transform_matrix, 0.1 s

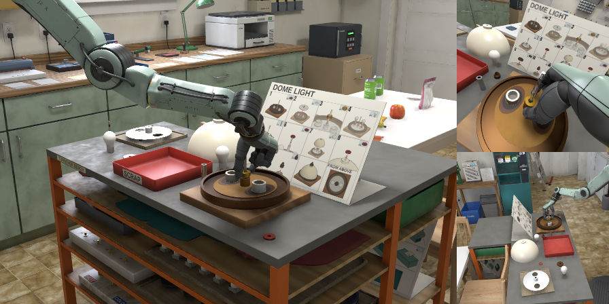R 655 -160 94, -17 30 -94, 87 50 0, 22, tips 20 27 149, 20 84 150, 8 52 83, -14 51 73. Base. Camera 148 -1456 606, 31 90 -31, 94 -33 -1
matrix: -0.466 0.868 -0.171 0.655 0.816 0.496 0.297 -0.160 0.343 -0.001 -0.939 0.094; gripper: 0.022; thumb: 0.020 0.027 0.149; index: 0.020 0.084 0.150; middle: 0.008 0.052 0.083; ring: -0.014 0.051 0.073
base: 0.000 0.000 0.000

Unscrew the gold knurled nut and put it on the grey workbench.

matrix: -0.400 0.904 -0.148 0.655 0.850 0.427 0.310 -0.159 0.343 -0.001 -0.939 0.094; thumb: 0.020 0.027 0.148; middle: 0.008 0.051 0.087; ring: -0.013 0.050 0.078
base: 0.000 0.000 0.001
